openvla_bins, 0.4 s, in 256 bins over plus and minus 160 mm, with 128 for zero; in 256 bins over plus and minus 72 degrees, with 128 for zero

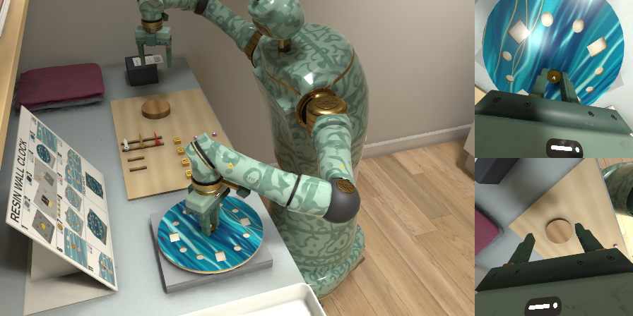R -280 -329 1524, -2 80 60, 100 7 -7, 80. L -64 160 1045, 1 80 60, -52 52 -68, 25. Base. Camera 820, 1 -80 -60

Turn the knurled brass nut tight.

128 128 128 128 128 128 185 128 128 128 128 134 132 0 128 128 128
